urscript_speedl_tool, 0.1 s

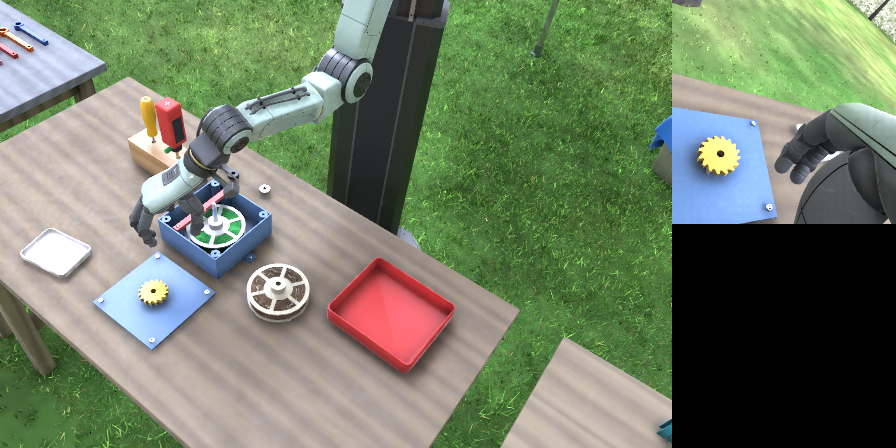R -260 912 785, -1 100 1, -96 -1 -29, 66, tips 19 14 149, 31 98 150, 8 99 150, -13 49 79. Camera 1021, 6 74 67, 100 -7 0

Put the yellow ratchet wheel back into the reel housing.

speedl(in_tool([0.073, 0.074, 0.029, 0.01, 0.01, -0.69]), a=5)
rq_move(109)
set_thumb([0.000, 0.000, 0.000])
set_index([0.000, 0.000, 0.000])
set_middle([0.000, 0.000, 0.000])
set_ring([0.000, 0.000, 0.000])
